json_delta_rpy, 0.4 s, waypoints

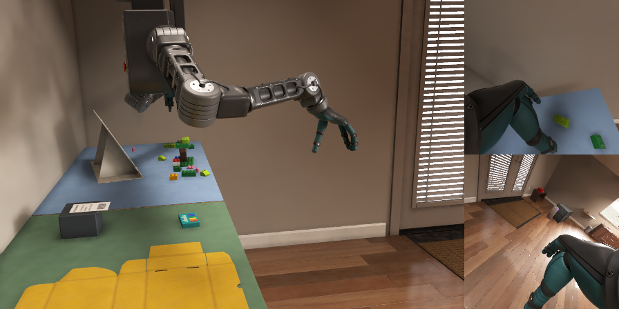R 506 -407 1020, 0 0 -100, 100 0 0, 96, tips 15 -12 123, 21 106 124, 4 106 125, -13 107 122. L 170 824 1001, 2 0 -100, 38 -92 1, 56, tips 15 2 124, 15 -95 126, 6 -43 74, -10 -40 66. Base. Camera -127 -1647 1334, 24 94 -23, 97 -25 -3

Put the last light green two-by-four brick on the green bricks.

{"right": {"position": {"x": -0.1, "y": 0.2, "z": 0.0}}, "left": {"position": {"x": -20.4, "y": 50.1, "z": -26.5}, "rotation": {"roll": -0.3, "pitch": 0.6, "yaw": 31.3}, "thumb": {"thumb_x": 0.1, "thumb_y": -0.1, "thumb_z": 0.0}, "middle": {"middle_x": 0.0, "middle_y": 0.0, "middle_z": 0.1}, "ring": {"ring_x": 0.0, "ring_y": 0.0, "ring_z": 0.1}}, "base": {"forward": 0.0, "left": -0.3, "turn_left": 0.0}}
